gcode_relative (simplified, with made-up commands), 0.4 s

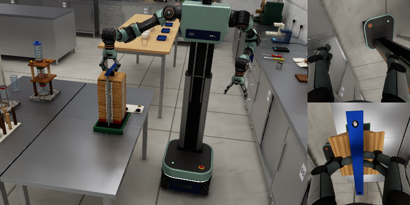R 455 -541 406, 1 0 -100, 5 -100 0, 20, tips 0 -21 130, 12 16 130, -12 15 131. L 124 280 207, 0 0 -100, -27 -96 0, 126, tips 0 75 145, 12 -74 147, -12 -74 147. Base. Camera 2116 46 1085, -88 -16 -45, -20 98 4

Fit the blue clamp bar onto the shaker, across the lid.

T1 G91 G1 X0.0 Y-0.5 Z-9.9 A-0.1 B0.5 C0.0 S5.2
